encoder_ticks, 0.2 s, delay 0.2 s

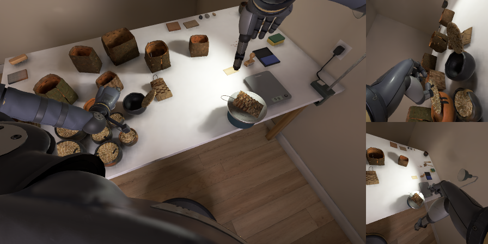R joints 106 14 -82 107 -108 98 -90, 477 37 500, 0 0 -100, 100 0 0, 96, tips 15 -12 123, 21 106 124, 4 106 125, -13 107 122, -28 104 102. L joints 56 80 -116 114 -31 -67 100, 416 488 151, 32 54 -78, -93 2 -37, 7, tips 18 -31 106, 18 -63 108, 6 -44 74, -10 -40 66, -22 -40 59. Torso joints 819. Camera 112 27 753, 46 20 -86, 40 -92 0
3258,2208,1118,3265,814,3168,1025,96,15,-12,123,21,106,124,4,106,125,-13,107,122,-28,104,102,2684,2964,732,3346,1701,1286,3189,7,18,-31,106,18,-63,108,6,-44,74,-10,-40,66,-22,-40,59,819

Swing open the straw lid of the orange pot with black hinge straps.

3258,2208,1118,3264,814,3168,1025,96,15,-12,123,21,106,124,4,106,125,-13,107,122,-28,104,102,2747,3039,796,3410,1790,1350,3071,7,18,-31,106,18,-63,108,6,-43,74,-10,-40,66,-22,-39,59,819
